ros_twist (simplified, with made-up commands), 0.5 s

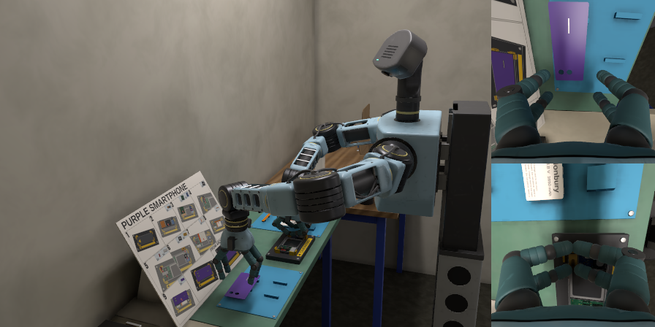R 401 -34 825, 14 -27 -95, -99 1 -15, 0, tips 19 -7 108, 19 7 108, -19 9 110, -19 -9 109. L 427 342 874, 0 0 -100, -100 -4 0, 63, tips 19 40 131, 19 -40 131, -19 -40 131, -19 40 131. Base. Camera -43 1345 1512, 38 -88 -29, -92 -39 -4

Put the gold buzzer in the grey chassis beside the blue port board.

right_twist: {linear: {x: -0.001, y: -0.003, z: -0.001}, angular: {x: 0.00, y: 0.00, z: 0.00}}
right_gripper: {position: 0.005}
right_thumb: {thumb_x: 0.000, thumb_y: -0.010, thumb_z: 0.002}
right_index: {index_x: 0.000, index_y: 0.011, index_z: 0.003}
right_middle: {middle_x: 0.000, middle_y: 0.012, middle_z: 0.003}
right_ring: {ring_x: 0.000, ring_y: -0.009, ring_z: 0.003}
left_twist: {linear: {x: 0.000, y: 0.000, z: 0.000}, angular: {x: 0.00, y: 0.00, z: 0.00}}
left_gripper: {position: 0.064}
left_thumb: {thumb_x: 0.000, thumb_y: 0.000, thumb_z: 0.000}
left_index: {index_x: 0.000, index_y: 0.000, index_z: 0.000}
left_middle: {middle_x: 0.000, middle_y: 0.000, middle_z: 0.000}
left_ring: {ring_x: 0.000, ring_y: 0.000, ring_z: 0.000}
cmd_vel: {linear: {x: 0.000, y: 0.000}, angular: {z: 0.000}}
